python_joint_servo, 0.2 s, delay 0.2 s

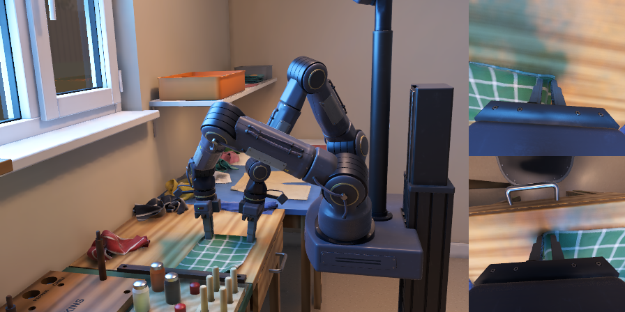R joints -67 60 -32 114 23 22 23, 346 40 775, 12 0 -99, 1 100 0, 15. L joints 0 61 29 88 -53 59 -122, 483 38 775, -6 1 -100, 4 -100 -1, 16. Torso joints 466. Base. Camera 41 1355 1353, 25 -94 -23, -97 -25 -4
right.servo_j([-1.168, 1.040, -0.562, 1.995, 0.410, 0.391, 0.408])
right.gripper.move(0.015)
left.servo_j([-0.001, 1.073, 0.498, 1.539, -0.923, 1.034, -2.124])
left.gripper.move(0.016)
torso.move(0.466)
base.move(0.000, 0.000, 0.000)

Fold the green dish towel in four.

right.servo_j([-1.165, 1.041, -0.559, 1.997, 0.411, 0.386, 0.406])
right.gripper.move(0.005)
left.servo_j([0.006, 1.076, 0.502, 1.537, -0.918, 1.032, -2.132])
left.gripper.move(0.006)
